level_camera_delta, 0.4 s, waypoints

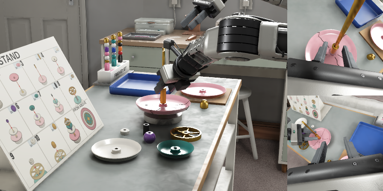R 148 214 1492, -71 64 -29, -37 0 93, 46. L 63 382 1307, -38 64 67, 87 0 49, 39. Base. Camera 484, 0 30 96, 100 0 0

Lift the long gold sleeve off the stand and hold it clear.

R500500500 L497503505500500500500 B500500500
